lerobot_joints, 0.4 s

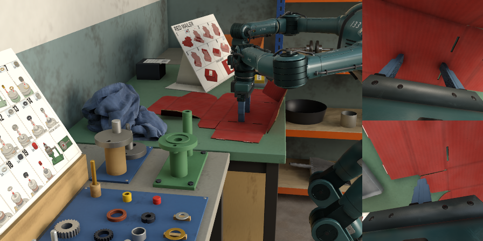R joints 87 31 -86 88 -93 91 -118, 506 -129 47, 1 1 -100, 9 100 1, 0. L joints 84 35 -90 100 85 -88 60, 458 126 15, 0 0 -100, 8 100 0, 88. Torso joints 286. Base. Camera 310 1572 523, 23 -91 -34, -97 -24 -3
{"right_j1.pos": 86.6, "right_j2.pos": 30.9, "right_j3.pos": -86.3, "right_j4.pos": 87.9, "right_j5.pos": -93.1, "right_j6.pos": 91.4, "right_j7.pos": -117.8, "right_grip.pos": 0, "left_j1.pos": 84.3, "left_j2.pos": 34.9, "left_j3.pos": -89.6, "left_j4.pos": 100.0, "left_j5.pos": 84.9, "left_j6.pos": -87.9, "left_j7.pos": 60.5, "left_grip.pos": 80, "t1.pos": 285.6, "forward.pos": 0.0, "left.pos": 0.0, "turn_left.pos": 0.0}

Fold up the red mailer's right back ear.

{"right_j1.pos": 85.7, "right_j2.pos": 32.0, "right_j3.pos": -86.7, "right_j4.pos": 83.7, "right_j5.pos": -94.0, "right_j6.pos": 90.2, "right_j7.pos": -123.2, "right_grip.pos": 0, "left_j1.pos": 83.3, "left_j2.pos": 34.8, "left_j3.pos": -90.2, "left_j4.pos": 99.5, "left_j5.pos": 84.3, "left_j6.pos": -86.9, "left_j7.pos": 60.2, "left_grip.pos": 80, "t1.pos": 284.8, "forward.pos": 0.0, "left.pos": 0.0, "turn_left.pos": 0.0}
